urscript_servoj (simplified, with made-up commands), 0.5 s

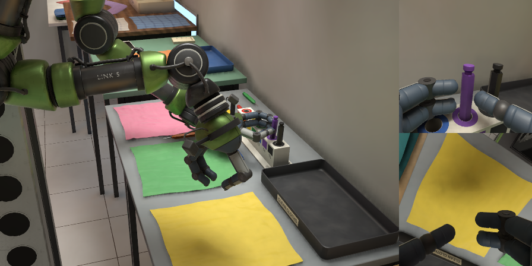R joints 6 -35 130 -31 -69 -128, 283 -296 143, 0 0 -100, -59 81 0, 21, tips 0 -20 129, 12 19 130, -12 19 130. L joints -15 0 54 117 -58 -44, 537 -9 94, 91 -41 -1, -41 -91 0, 18, tips 0 18 129, 12 -17 130, -12 -17 130. Torso joints 760. Base. Camera 48 -990 634, 25 85 -46, 96 -28 0
right: servoj([0.1077, -0.6101, 2.2717, -0.5366, -1.1958, -2.2300])
right: rq_move(212)
right: set_thumb([0.000, -0.020, 0.129])
right: set_index([0.012, 0.019, 0.130])
right: set_middle([-0.012, 0.019, 0.130])
left: servoj([-0.2572, -0.0034, 0.9447, 2.0340, -1.0145, -0.7601])
left: rq_move(220)
left: set_thumb([0.000, 0.018, 0.129])
left: set_index([0.012, -0.017, 0.130])
left: set_middle([-0.012, -0.017, 0.130])
set_torso([0.760])
set_base([0.000, 0.000, 0.0000])

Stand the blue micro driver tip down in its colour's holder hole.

right: servoj([0.0098, -0.6042, 2.2689, -0.5402, -1.1928, -2.2264])
right: rq_move(222)
right: set_thumb([0.000, -0.018, 0.128])
right: set_index([0.012, 0.016, 0.130])
right: set_middle([-0.012, 0.016, 0.130])
left: servoj([-0.2113, -0.1672, 1.1562, 1.9742, -1.0253, -0.6786])
left: rq_move(108)
left: set_thumb([0.000, 0.045, 0.145])
left: set_index([0.012, -0.045, 0.146])
left: set_middle([-0.012, -0.045, 0.146])
set_base([0.000, 0.000, 0.0001])
